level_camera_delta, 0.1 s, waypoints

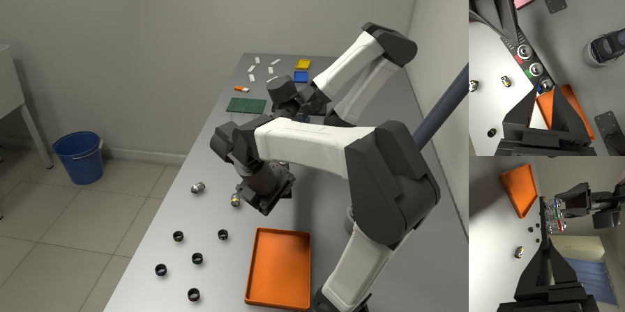R 95 553 747, -44 23 -87, -1 -97 -25, 7. L 94 537 639, 28 85 45, 71 13 -69, 30. Camera 687, -2 59 81, 100 3 0

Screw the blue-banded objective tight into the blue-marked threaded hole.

R500500500500500500493 L502494502480489519501
